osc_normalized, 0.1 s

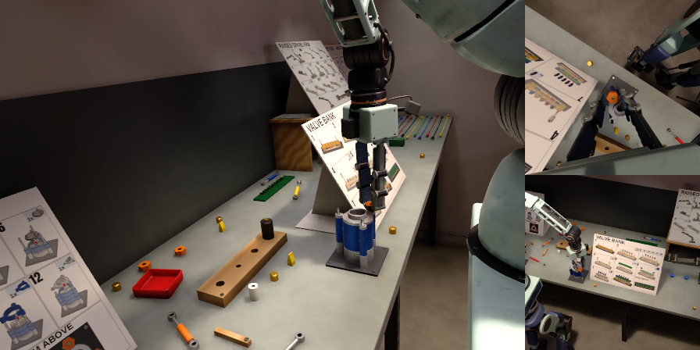R 270 -265 128, -1 0 -100, -72 69 1, 32. Base. Camera 112 389 411, 50 -80 -31, -86 -49 -12

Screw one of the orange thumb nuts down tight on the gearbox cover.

[0.000, -0.001, -0.002, -0.009, 0.003, 0.323, 0.53, 0.000, 0.000, 0.000]
